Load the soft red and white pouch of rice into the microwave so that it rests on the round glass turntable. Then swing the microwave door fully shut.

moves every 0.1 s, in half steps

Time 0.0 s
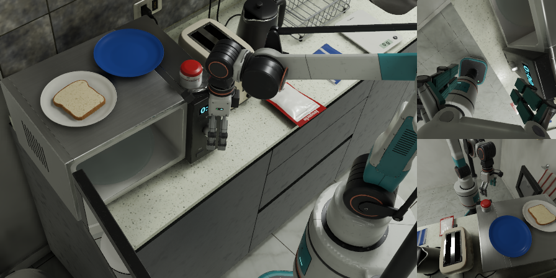C551 R525797497500600500504500600120e631696455

R502498501500500500460
R513510509500506500460
R531530522499516502460
R548548537500528504500
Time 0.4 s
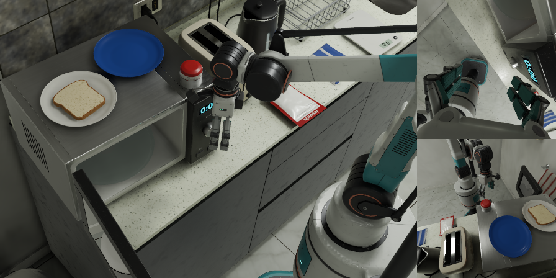C551 R529802500499600500512501599097e631696454

R562562551502536505460
R568568556501540507460
R572570558499542506460
R575568560498544508500
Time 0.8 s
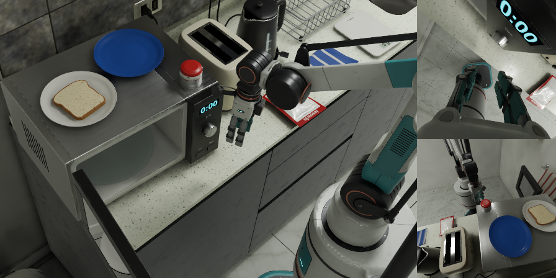C551 R544818513494600500542503591040e630696453

R576566562499548511500
R580560564500550513500
R584552564501552516500
R585540562499554520500
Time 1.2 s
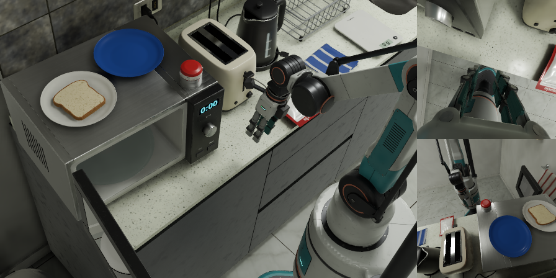C551 R561831527481598503572512568040e626696454

R584530560498554526500
R585516554497552528500
R587504545496550530500
R586492538496550531500
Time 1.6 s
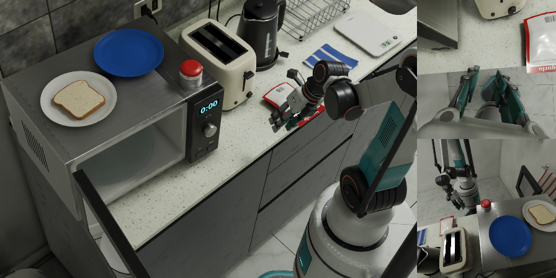C551 R580834538461592510588533535040e624696455

R583480530496548531500
R581472525495546533500
R582464519494544535500
R583458517494542535500
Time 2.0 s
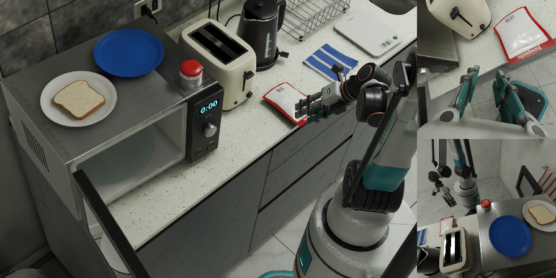C551 R598827542443579523582558503040e623696453

R583452512493542537500
R581448511495540538500
R578448510495536538500
R570452508494530535500
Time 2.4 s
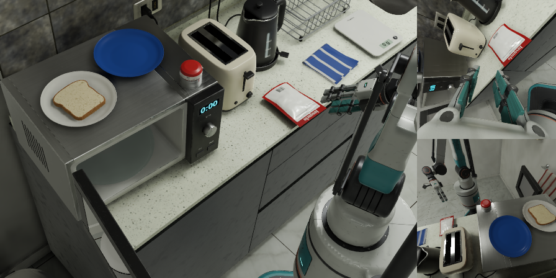C551 R616816544431562538559578479040e621696453

R557458506495524529500
R541468503496518521500
R520482501
R504494502499502502500
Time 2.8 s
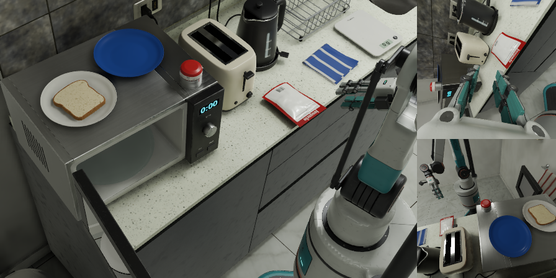C551 R623811545428554544546584472040e622696455

hold
R500498500
hold
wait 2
R500496500
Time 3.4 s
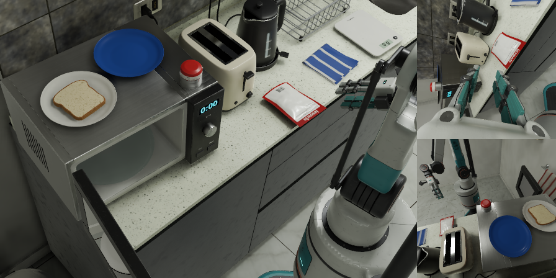C551 R623811545428554544546584472040e622696455

hold
R501498498
hold
hold
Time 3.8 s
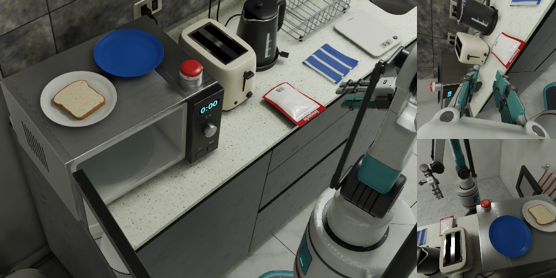C551 R623811545428554544546584472040e621696455

R500504500e500506500
R500514500e500516500
R500526500e500530500
R498538499e502538501
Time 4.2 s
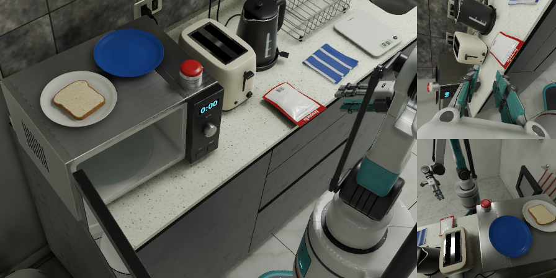C551 R623815545428554544546584472040e622699455

R498548499e510540512
R500548500e509540513
R502544501e505540507
R501538498e499540497
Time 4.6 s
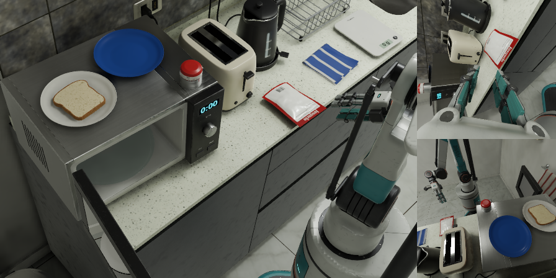C551 R623826545428554544546584472040e623708458

R501536498e497540496
R501538498e497540496
R500538500e498540499
R500536500e497540496
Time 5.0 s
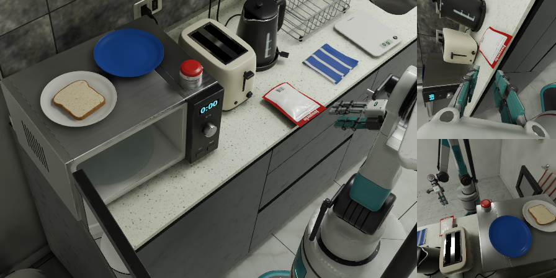C551 R623835545428554544546584472040e623717457

R498538499e498540499
R498540499e500540500
R500538500e500540500
R501536498e497540496
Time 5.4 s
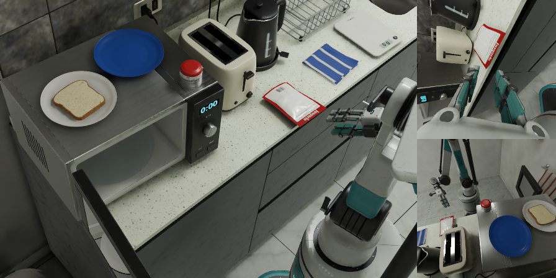C551 R623844545428554544546584472040e623726457

R501532498e494540490
R500522500e487538482
R500510500e491522487
hold
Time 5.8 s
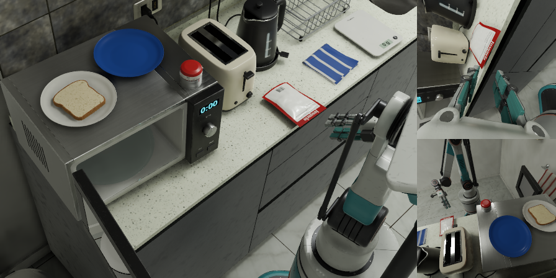C551 R623848545428554544546584472040e621733455

hold
hold
hold
R501510516502508505500
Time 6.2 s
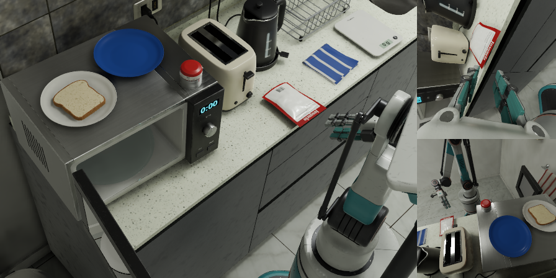C551 R623848545429554545546584471040e621733455

R501522534506514510500
R497532550508516511500
R489536557508518511500
R478532554505514507500
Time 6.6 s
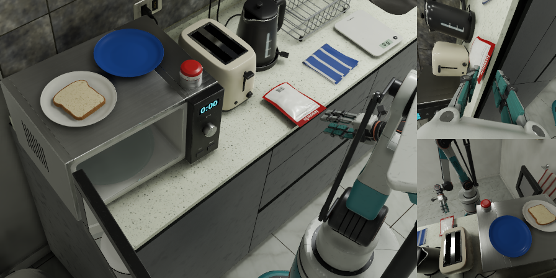C551 R621856557431545556535589471040e634735473

R469524545503508504500
R467512535
R471502528500502500500
R471498522
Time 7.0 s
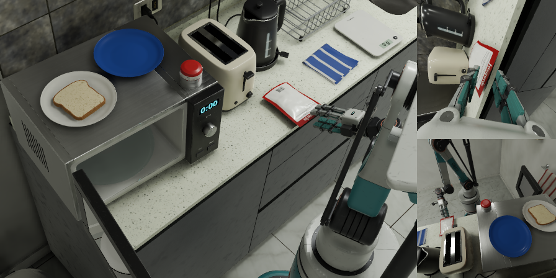C551 R614858565432544559533590471040e636737483

R471498522
R471498522502500501500
R471496522
R476496517
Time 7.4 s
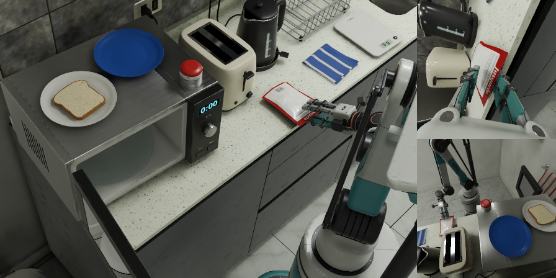C551 R608858570432544559533590471040e634738486

R482498513502500501500
R489498508
hold
hold
hold
